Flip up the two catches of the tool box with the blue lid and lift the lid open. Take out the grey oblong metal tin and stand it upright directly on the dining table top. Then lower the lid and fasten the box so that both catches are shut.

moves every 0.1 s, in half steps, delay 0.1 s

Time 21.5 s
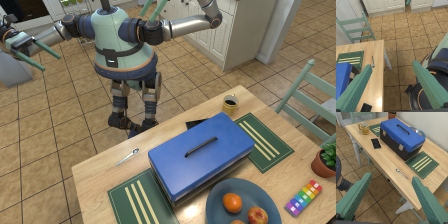C551 R376606403576559474475491404080e302624457 L469586443437564456449509586080e546607479

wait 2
L495500497502502501500
L488500492505504503500
L482500488507508504500e498490499
L475498483509510508500e499490502
L467498478512510511500e499484494
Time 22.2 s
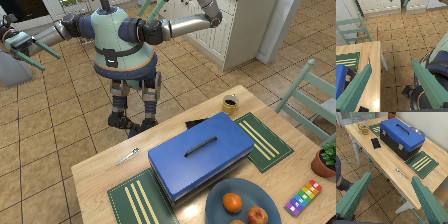C551 R376606403576559474475491404080e302625457 L466586441433563461453505588080e546606478

L461500472514512514500e499484487
L456502465517512518500e497482486
L455502460520512521500e497478486
L453506452520510523500e497478486
L453510442521504526500e497480483
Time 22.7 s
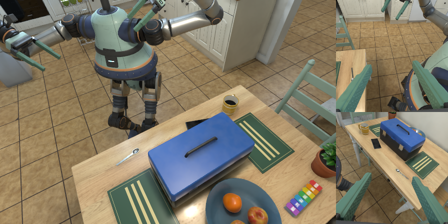C551 R376606403576559474475491404080e302624457 L455586432420557480464483592080e546600475

L453516434524500528500e497480479
L455526424525494531500e496480478
L463538412526488530500e497480476
L472554406527480528500e493478474
L481574400529472525500e493480474
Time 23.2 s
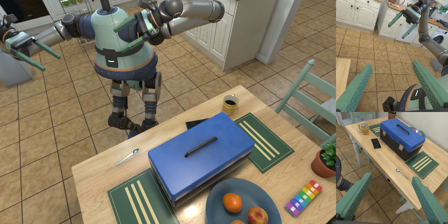C551 R376606403576559474475491404080e302624457 L443593411408537487469452582080e545594468

L494596397530466520500e493482471
L508620402528460512500e494486469
L524642410529454503500e492486468
L540644419527448496500e490482472
L553620422519444489500e490476476
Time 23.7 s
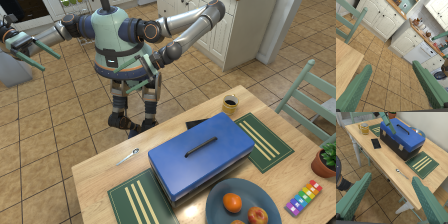C551 R376606403576559474475491404080e302624457 L444625384413533464452428551080e543591459

L561592430511444483500e487474477
L570580439508446481500e485472476
L580578450507448478500e482474473
L588582463509450472500e481476471
L592578478510452468500e482480469
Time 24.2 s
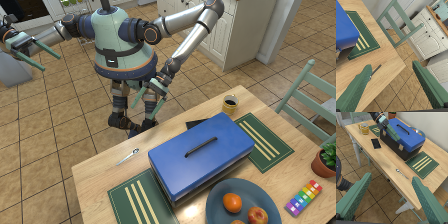C551 R376606403576559474475491404080e302624457 L463651367446549432425435511080e540585452

L597574493508456467500e482484469
L596566504509460465500e484488470
L592558514509464465500e484490470
L589550522509468465500e484492470
L584542525511472466500
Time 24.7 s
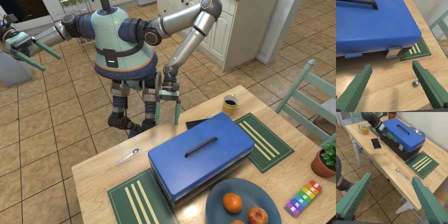C551 R376606403576559474475491404080e302625457 L489670367493565425411462475080e535582444

L575532529510476468500
L566524530507480471500
L558518529508484474500
L549512528507486476500
L538508523505488482500
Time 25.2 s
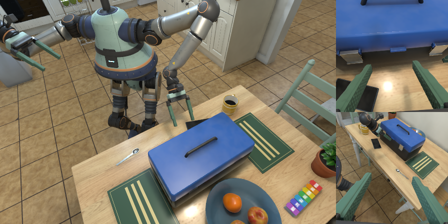C551 R376606403576559474475491404080e302625457 L507677375527568432411490455080e532581437

L528504516505492486500
L519502511502494489500
L510502507502496494500
hold
hold
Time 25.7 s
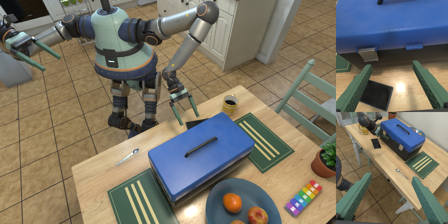C551 R376606403576559474475491404080e302625457 L513678378538567436414500449080e531582435

L504502501498500499484
L529516503487500494500
L556532506477500487500
L567540509474500485500
L562538505476500486500
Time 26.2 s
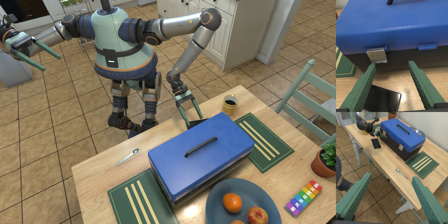C551 R376606403576559474475491404080e302625457 L522683379542557429414500449064e534589435

L547528488484500492500
L531516472
L515506478498500499500
L503502492
hold
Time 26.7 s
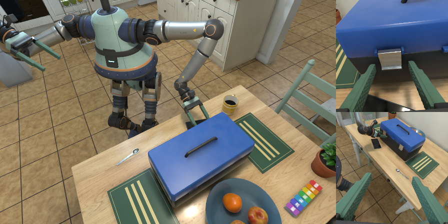C551 R376606403576559474475491404080e302625457 L531689376545547424414500449064e539600437

hold
L500500500500500500473
hold
hold
hold
hold
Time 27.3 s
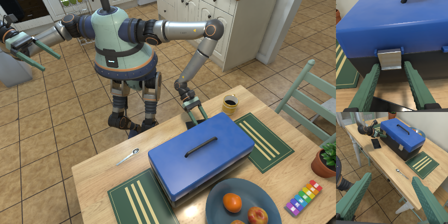C551 R376606403576559474475491404080e302625457 L531689376545547424414500449043e539600437

hold
hold
L497500498500502500496e506504509
Le511512519
Le513514523
Le512514522
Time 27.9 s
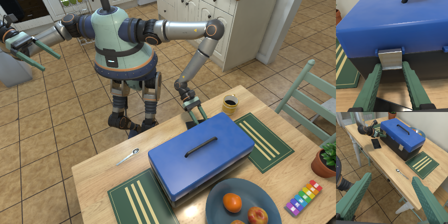C551 R376606403576559474475491404080e302625457 L531689376545547424414500449040e540601439

Le510516521
L498500499e508510517
Le508508517
L498500499500500500500
Le507510514
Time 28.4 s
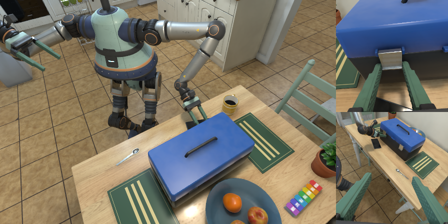C551 R376606403576559474475491404080e302625457 L531689376545547424414500449040e543605444

hold
L497500501505500503500e504498512
L496500507518498510500e502474516
L493498510529498517500
L493498514533500520500
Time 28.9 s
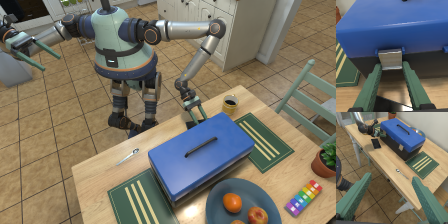C551 R376606403576559474475491404080e302625457 L531689376544553427414500449040e544604448

L493496514533500520500
L493496514533498520500
L494494516533498520500
L494494516533498520500
L495492514534498518500
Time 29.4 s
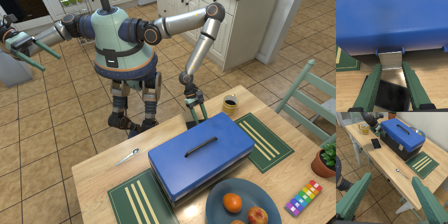C551 R376606403576559474475491404080e302625457 L529687379531580448414500449040e540588451

L497492512534498518500e477460484
L496492509528498516500e483474486
L498494506513498509500
L501498503503498502500
hold
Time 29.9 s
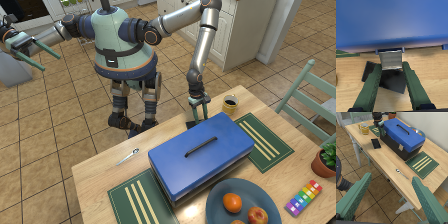C551 R376606403576559474475491404080e302624457 L528685381517594471414500449040e535579447

hold
L501500503500500500524
hold
L500498500
hold
hold
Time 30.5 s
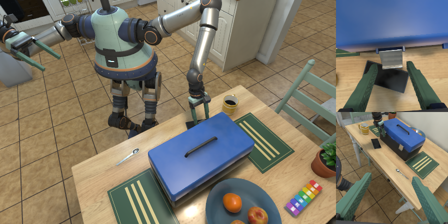C551 R376606403576559474475491404080e302624457 L528685381517594471414500449057e535579448

hold
L498496503497498498500
L490486515485498490500
L473480515475500483500
L446490488472502484500
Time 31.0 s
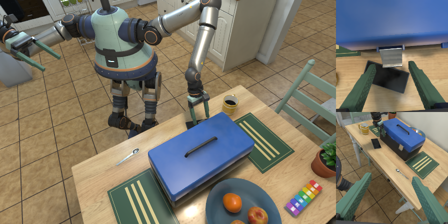C551 R376606403576559474475491404080e302624457 L527684383520592467414500448064e535577449

L433504460474502485500
L444508455479500488500
L455506463484500492500
L458504469487502491500
L461506469487502491500
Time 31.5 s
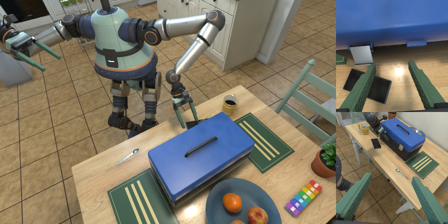C551 R376606403576559474475491404080e302624457 L513683376530581449414500449064e541597444

L465506469486500493500
L467506473486500493500
L465504474487500494500
L463506473488500492500
L456508465485500490500
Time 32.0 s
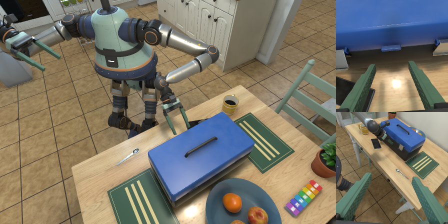C551 R376606403576559474475491404080e302624457 L503685368536571439414500448064e540637445

L436510452477500487500
L424510441474502485500
L419508438472502484500
L437508443477500487500
L479510452487502494500
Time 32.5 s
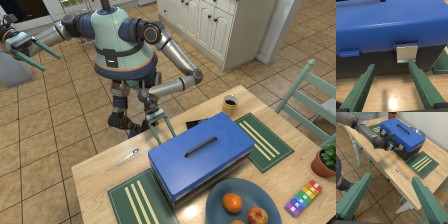C551 R376606403576559474475491404080e302624457 L485687355544552427414501448064e520661435

L509512465
L513506485
hold
hold
hold
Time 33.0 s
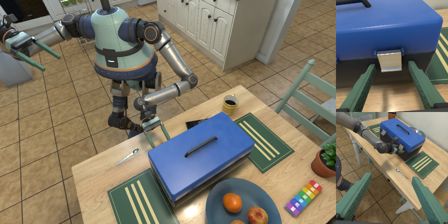C551 R376606403576559474475491404080e302624457 L483689347545547424414500449064e516663432

hold
L500500500500500500473
hold
hold
hold
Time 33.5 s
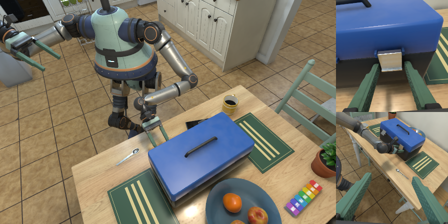C551 R376606403576559474475491404080e302624457 L483689347545547424414500449044e516663432

hold
hold
L498500499502500501496
L496500502512498508500
L493500507526498515500
L492498512533498520500
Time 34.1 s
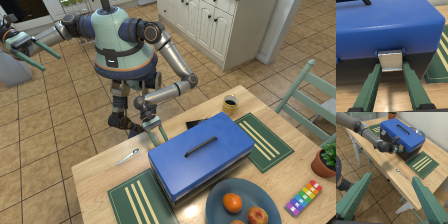C551 R376606403576559474475491404080e302624457 L483689348544554428415500448040e516663432

L491496513533500520500
L491494513533500520500
L492494512533498520500
L492492512533498520500
L493490510533498520500
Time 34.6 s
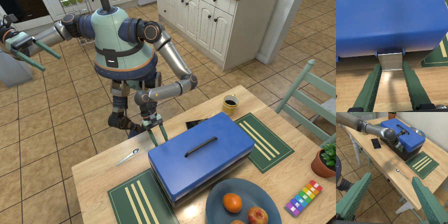C551 R376606403576559474475491404080e302624457 L481688351530581450414500448040e515660427

L494488508531498518500
L496488507529498517500
L497490505518500512500
L499494502505500503500
hold
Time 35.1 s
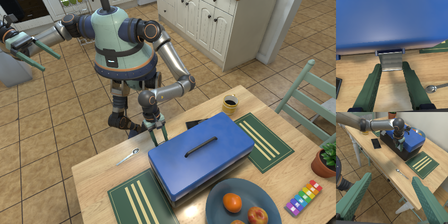C551 R376606403576559474475491404080e302624457 L480686353516594472414500449040e511657421

hold
L501498498498498499516
hold
hold
hold
L499500502
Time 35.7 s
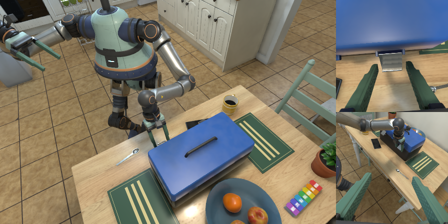C551 R376606403576559474475491404080e302624457 L480686353517594471415499448056e512657421

L494490516488500492500
L490478529477500484500
L503480528469500482500
L520490516469500482500
L531498511470500480500
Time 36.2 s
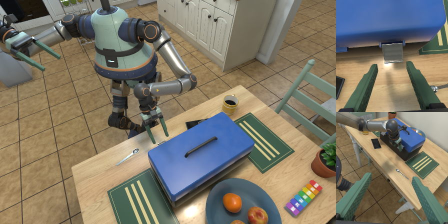C551 R376606403577559474475491404080e302624457 L479682357526586457415500448056e515658425

L535498509469500482500
L534498511469502482500
L535498512469502482500
L537498510471500483500
L534498511469500482500
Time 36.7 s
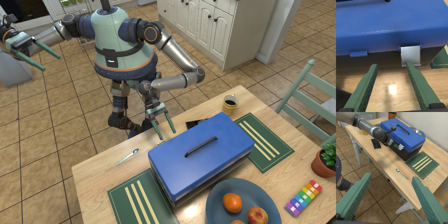C551 R376606403577559474475491404080e302624457 L489681360540564434414500448056e526655436

L534496511469500482500
L535494512469500482500
L535494512470500480500
L534496513470500480500
L533496515469500482500
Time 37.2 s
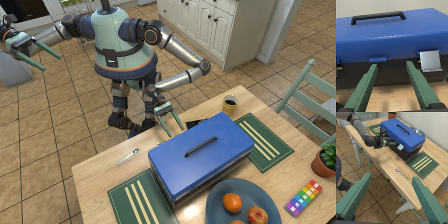C551 R376606403577559474475491404080e302624457 L499680363548534419414500448056e533651444

L532494514469500482500
L520496509479500488500
hold
hold
hold
